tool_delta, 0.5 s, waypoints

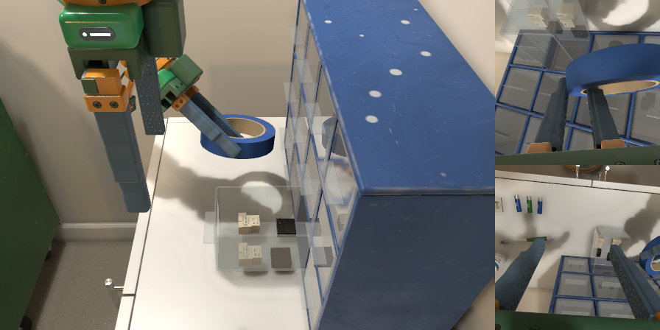R -81 231 247, 0 100 0, -2 0 100, 80. L -13 382 434, 72 59 -35, 21 30 93, 21. Camera 526, 1 70 72, 100 -2 0

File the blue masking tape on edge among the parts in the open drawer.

R500499500500500500500 L466403513517497460480
